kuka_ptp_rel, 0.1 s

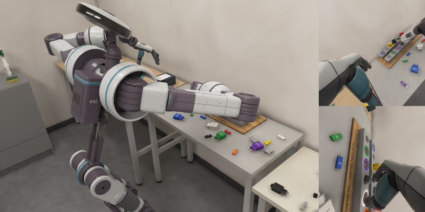R joints 93 35 -98 111 13 -73 34, 743 -64 99, 48 -50 -72, 72 70 0, 36, tips 21 19 153, 21 97 155, 9 55 93. L joints 67 95 -42 131 79 -58 28, 536 397 325, 0 0 -100, -97 26 0, 119, tips 22 14 152, 30 -130 154, 6 -130 154. Torso joints 497. Base. Camera -432 -1093 1008, 49 72 -50, 79 -61 -9

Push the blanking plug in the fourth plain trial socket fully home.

R: PTP_REL {A1 0.45, A2 1.63, A3 1.30, A4 0.55, A5 4.47, A6 2.24, A7 0.64}
R: GRIP(36.9)
L: PTP_REL {A1 -0.03, A2 -0.22, A3 0.01, A4 -0.11, A5 -0.11, A6 -0.16, A7 0.01}
